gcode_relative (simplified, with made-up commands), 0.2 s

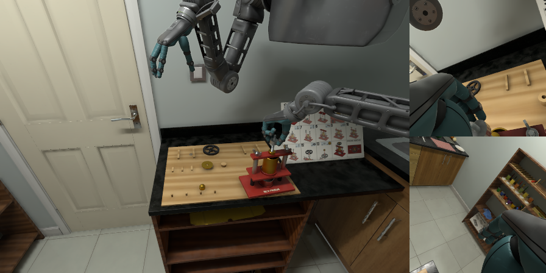R 411 -205 1341, 0 0 -100, 100 0 0, 96, tips 15 -12 123, 21 106 124, 4 106 125, -13 107 122. L 145 6 1095, -1 0 -100, 7 100 0, 24, tips 14 -26 125, 24 -65 125, 6 -66 126, -10 -41 66. Base. Camera 687 339 1465, -49 -70 -51, -81 58 -2

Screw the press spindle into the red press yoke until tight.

T2 G91 G1 X0.0 Y0.1 Z-0.5 A0.1 B-0.1 C-9.0 S8.8
T2 M100 (thumb) 0.9 -16.1 -3.9
T2 M100 (index) -0.8 6.9 -1.8
T2 M100 (middle) 0.0 1.6 -1.6
T2 M100 (ring) 0.0 -0.1 -1.4
